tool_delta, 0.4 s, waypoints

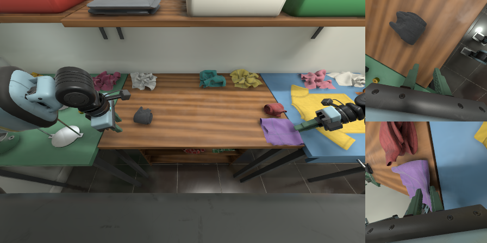R 517 461 290, -67 74 -1, 74 67 0, 19. L -249 390 264, -1 99 17, 27 17 -95, 35. Base. Head 0 54. Camera 1270, 0 81 58, 100 0 0

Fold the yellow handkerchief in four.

R501504475494502495500 L500500500 E500500
